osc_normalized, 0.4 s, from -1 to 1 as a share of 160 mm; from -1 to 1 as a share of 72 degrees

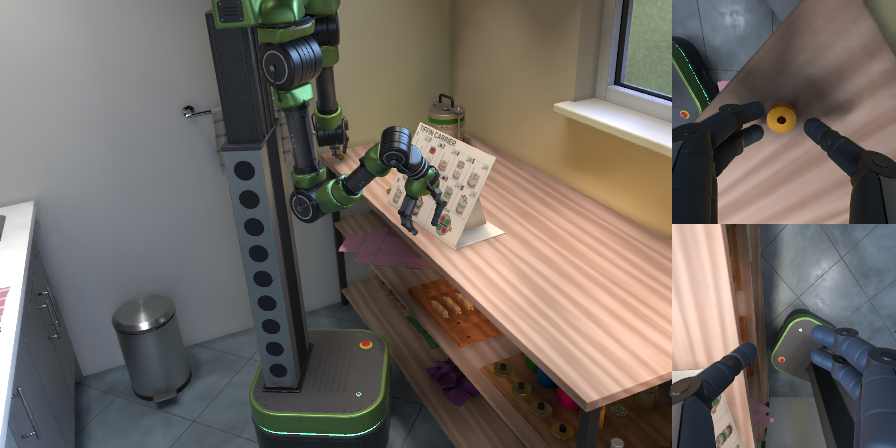R 395 -336 1011, -1 -1 -100, -83 -56 1, 48, tips 0 -33 146, 12 32 146, -12 32 147. L 32 713 810, 1 -1 -100, 35 94 -1, 35, tips 0 27 145, 12 -25 147, -12 -25 147. Base. Camera 439 -1773 1762, -16 88 -45, 99 14 -9

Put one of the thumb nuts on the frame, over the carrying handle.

[0.000, 0.000, 0.000, 0.000, 0.000, 0.000, 0.23, 0.000, 0.000, 0.000, 0.000, 0.000, 0.000, 0.000, 0.000, 0.000, -0.003, -0.002, -0.037, 0.000, 0.000, 0.000, 0.44, 0.000, 0.000, 0.000, 0.000, 0.000, 0.000, 0.000, 0.000, 0.000, 0.000, 0.000, 0.000]
